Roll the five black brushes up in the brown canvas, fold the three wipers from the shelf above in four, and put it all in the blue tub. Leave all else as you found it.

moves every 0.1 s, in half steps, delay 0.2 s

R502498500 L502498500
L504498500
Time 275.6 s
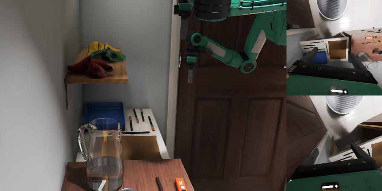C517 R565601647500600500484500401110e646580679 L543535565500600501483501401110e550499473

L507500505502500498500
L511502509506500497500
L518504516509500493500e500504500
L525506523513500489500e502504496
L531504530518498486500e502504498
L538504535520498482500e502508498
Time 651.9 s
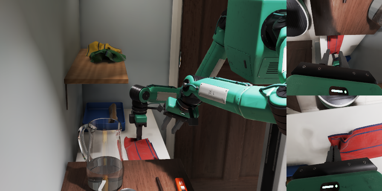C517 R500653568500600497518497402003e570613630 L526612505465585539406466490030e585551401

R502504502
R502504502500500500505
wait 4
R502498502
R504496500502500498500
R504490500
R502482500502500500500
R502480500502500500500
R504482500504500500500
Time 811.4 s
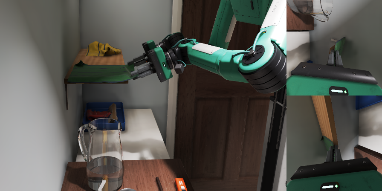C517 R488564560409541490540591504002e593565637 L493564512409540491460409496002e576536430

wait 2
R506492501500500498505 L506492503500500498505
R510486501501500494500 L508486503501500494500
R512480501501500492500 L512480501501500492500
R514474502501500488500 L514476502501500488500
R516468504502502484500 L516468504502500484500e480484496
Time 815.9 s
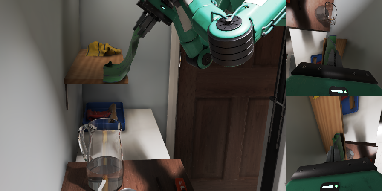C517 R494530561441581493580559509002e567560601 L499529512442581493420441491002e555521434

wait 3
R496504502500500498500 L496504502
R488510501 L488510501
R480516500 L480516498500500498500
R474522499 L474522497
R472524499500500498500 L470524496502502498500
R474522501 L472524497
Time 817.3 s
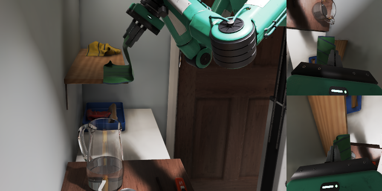C517 R484538560443582494581557509002e566560603 L489538510443582495419443491002e557522433

hold
hold
hold
Re486494516
R502496500e464486552
Re446476580
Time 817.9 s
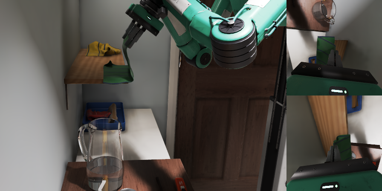C517 R483538560443582494581557509002e566560603 L489538510443582495419443491002e557522433

R502498504e442470586
Re440462584
Re440454582
Re443448574
Re443442570
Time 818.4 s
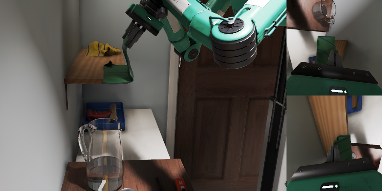C517 R483538560443582494581558509002e554553623 L489538511443582495419443491002e557522433

Re446436564
Re449432558
Re450428552
R502498502500500498500e466450534
Re486478512
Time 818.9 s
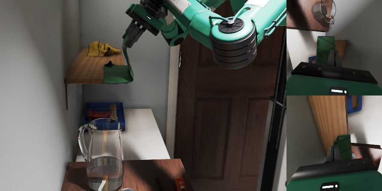C517 R483538560443582494581558509002e539537642 L489538511443582495419443491002e557522433

hold
hold
hold
hold
R500502500500502496500 L498502500499500494500
R496506500501502490500 L496506500499500490500
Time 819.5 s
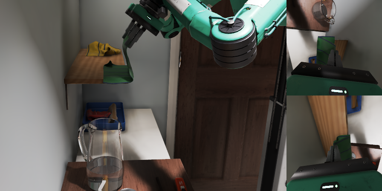C517 R483538560443582494582557509002e535531646 L489538511443582495419443491002e557522433

R492510499502500486500 L492510499502500484500
R490514499500500480500 L490516499502500480500
R486520498501500474500 L486522496501498474500
R484524498503500472500 L484524496502498470500
R482526496504500470500 L482526498504500470500
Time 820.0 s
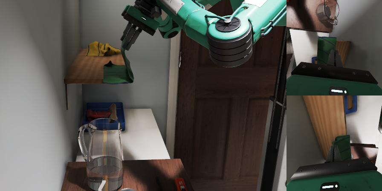C517 R481541560453588495587548509002e534531644 L487541510453588495412452491002e555521435

R482528496502500470500e478480481 L480528498504500470500
R482528496501500472500e471468489 L482530496504500470500
R482530500503500474500e471466491 L482530496503500472500
R484526498503500476500e475468489 L484526498503500478500
R486520498500500480500e482478484 L486522498502500482500
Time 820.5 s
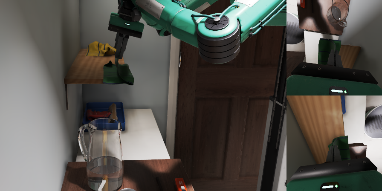C517 R476549559479598498597521510002e528526638 L481549509480598497403480490002e549521441

R492516499500500486500 L492516497502500486500
R496512500501500492500 L496510498501498490500
R500504500500500496500 L500504500
hold
hold
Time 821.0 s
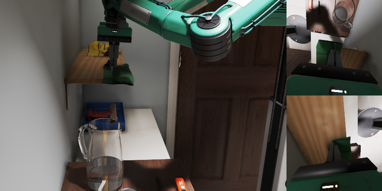C517 R472555558495600499599505510002e524522635 L477555509497600499401497489002e546520446

L502498500
hold
hold
R502498500
R502498498
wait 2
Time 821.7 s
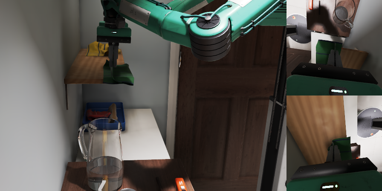C517 R472555558496600499599504510002e524522635 L477556509497600499401497489002e546520446

hold
R502504502500500496500 L500504500500500496500
R500510502503500490500 L498510498501502492500
R496516502504500486500 L496514498501502488500
R494520501502500484500e486484484 L495518495502500484500
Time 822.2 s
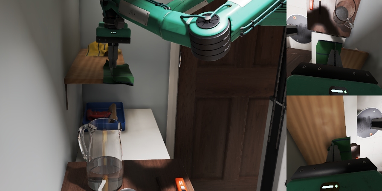C517 R472556558498600499599502510002e524522635 L477556509499600500401499489002e545520447

R494520503502500482500e482474486 L492520497502500482500
R492518503502500482500e484480480 L492520499502500484500
R494516501502500486500e491490477 L496516500499500488500
R498512502501500490500 L500512498499500490500
L502504498
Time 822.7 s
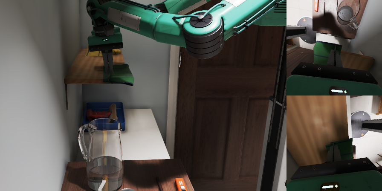C517 R469562559514599502598486510002e521518630 L474562508514599501402514490002e542520452

hold
hold
L502498500
L502498500
R504494500500500504500 L504492500500500504500
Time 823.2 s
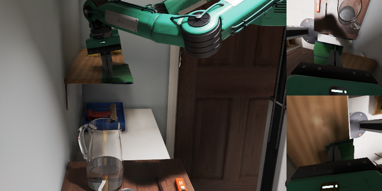C517 R469563559517598502598483510002e520518628 L474563508517599501402517490002e541519454

R510486501499500510500 L510484501499500510500
R516476502498500514500 L516476502498500514500
R520468502500500518500 L520470502498500518500
R522464503499500522500 L524464503497500522500
R526460503497500526500 L528460503497500526500
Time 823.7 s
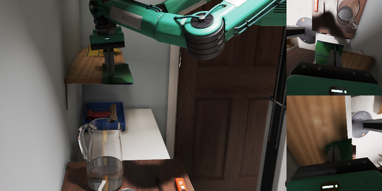C517 R471560559509600501599491510002e521518632 L476560508509600501401509490002e543520451

R532460504497500528500 L530458504497500528500
R536462504497500528500 L534460504499500528500
R538466504497500526500 L538466504497500526500
R540468505499500526500 L540468505497500526500
R542472505499500526500 L543474507497500526500
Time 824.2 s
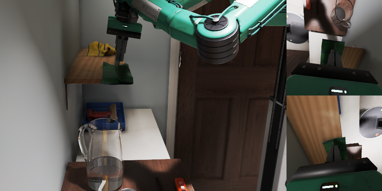C517 R478549559484599498598516510002e525519642 L484549509483599499402483489002e549521441

R544478505497500526500 L544478505497500526500
R540484505497500522500 L540484505497500522500
R534490504498500518500 L534490504498500516500
R524494503499500512500 L526494503499500512500
R518498502499500508500 L518496502499500508500
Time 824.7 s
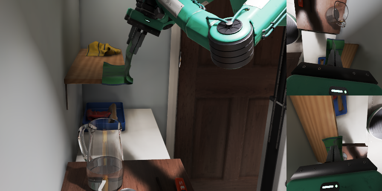C517 R489543560461592496592539509002e529521649 L494543510461592496408461490002e556523434

L512500501500500504500
R506500501
hold
L502498502
hold
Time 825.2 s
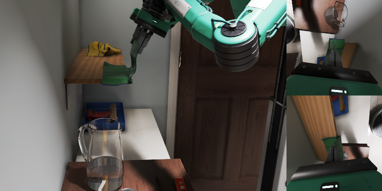C517 R492543561457590495590543509002e530522651 L497543510457590496411456490002e558524433

hold
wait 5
R504494500500500504500 L506494501500500504500
R506492501501500506500 L512488501497500508500
R510490503501500508500 L518484502497500510500
R512488501499498508500 L522480505499502512500
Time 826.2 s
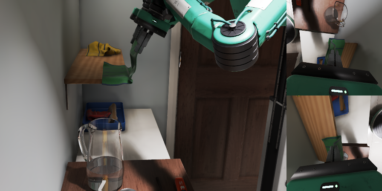C517 R492543561456590495589544509002e530522651 L498543511456590496411456490002e558524433

R512488501499498508500 L520482504499502510500
R508492503499500506500 L514486502499500508500
R504496502
R502498500 L504498500
hold
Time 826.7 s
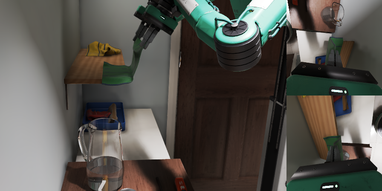C517 R494540561450587495586550510002e530522652 L502539511448585495415448491002e559523432

hold
L502498500500500502500
hold
hold
R504498500
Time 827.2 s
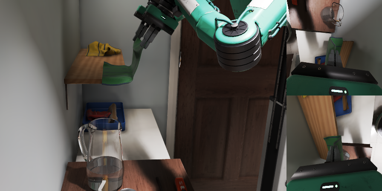C517 R494540561450587495586550510002e530522652 L502538511447585494416447491002e559524432

hold
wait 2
R510504501 L508504501500500498500
R516508502 L512514501
R520516504 L514522502500500496500
R522522505500500498500 L512528501501500492500
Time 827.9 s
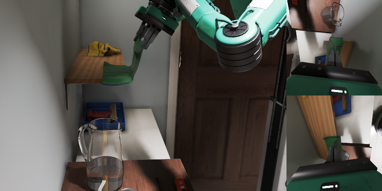C517 R495541561450587495586550510002e531522652 L502539511448585495415448491002e560524432

R514524502501500494500 L506532501501500490500
R502526500501502490500 L498532500501500488500
R488522499500500486500 L486522498502500486500
R478514497500500484500 L478514497502498484500
R470504496502500482500 L470504496502500482500
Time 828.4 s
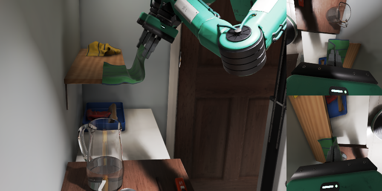C517 R498548562455589496589545509002e533525653 L503548511456590495411455491002e562526432

R468496496502500480500 L466496496502500480500
R466494498503500478500 L466496496503500478500
R466498498503500478500 L466498496503500478500
R466502498502500480500 L466502496502500480500
R468506496502500480500 L468506494502500480500
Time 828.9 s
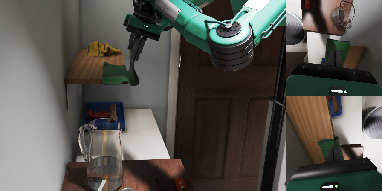C517 R488549561473596497596527510002e529522649 L494549510474596497404474490002e556524436

R468508496500500480500 L468510494502500480500
R470512496500500480500 L468510494502500480500e468472516
R470516498502500480500 L470514496502500480500e464462512
R472518499502500480500e477476473 L472518497502498480500e470474519
R476522497502500480500e475468477 L474522495502498480500
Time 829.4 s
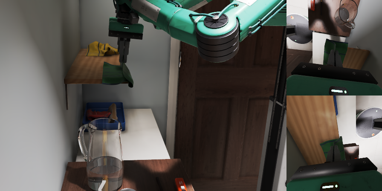C517 R479552560493600499599507511002e525520642 L484552509493600499401493490002e549520441

R478522499502500480500e479476471 L478524497502500482500
R484520498502500484500 L484518498500500486500
R490512499501500490500 L490512499499500490500
R496506500 L496506500501500494500
hold
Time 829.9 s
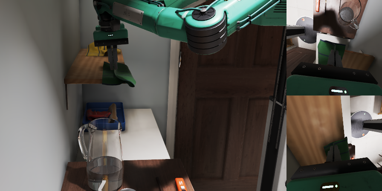C517 R472558559511599501599489511002e520515635 L478558508511599501401511489002e543516447

R504498502500500500500
hold
hold
R502498500
hold
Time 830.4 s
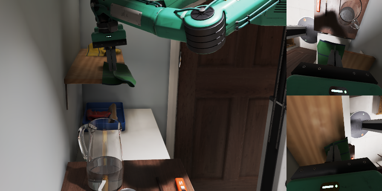C517 R472559559512599501599488511002e520515634 L477559508512599501401512489002e542516448

hold
hold
hold
hold
R498502502500500498500 L498502500500500498500
R494508501500500496500 L494508499
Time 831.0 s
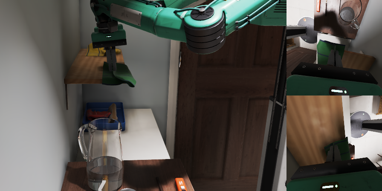C517 R472559559512599501599488511002e520515634 L477559508512599501401512489002e542516448

R492514499501502494500 L490514499498500496500
R490518499501502494500 L488518497499500494500
R490516499501500494500 L490514497501500494500
R494510501 L494508499
R498504502 L498502500
